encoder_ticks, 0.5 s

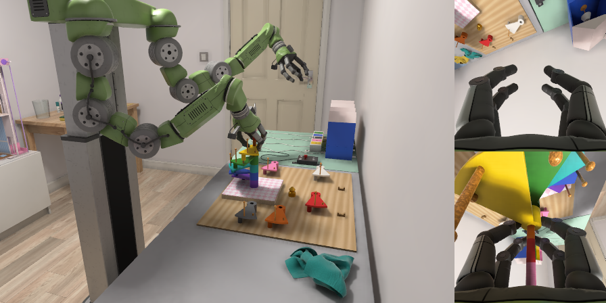R joints -25 -10 55 81 65 -122 -83, 488 94 968, 23 52 -82, -93 38 -2, 23, tips 18 -17 146, 18 22 146, -18 7 145, -18 -3 145. L joints 46 24 76 28 98 -137 -92, 578 465 1171, 61 -35 -71, 50 87 0, 43, tips 18 30 147, 18 -29 146, -18 -30 147, -18 30 146. Torso joints 695. Base. Camera 762 -994 1310, -32 89 -31, 94 33 -1
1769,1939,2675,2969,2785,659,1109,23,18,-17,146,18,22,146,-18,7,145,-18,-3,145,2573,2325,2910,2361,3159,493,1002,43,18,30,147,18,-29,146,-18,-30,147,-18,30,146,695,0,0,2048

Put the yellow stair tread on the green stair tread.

1768,1937,2659,2972,2769,680,1094,0,19,-3,140,18,2,138,-18,-13,135,-18,16,134,2572,2326,2909,2361,3159,493,1002,43,18,30,147,18,-29,147,-18,-30,147,-18,30,147,694,0,0,2048
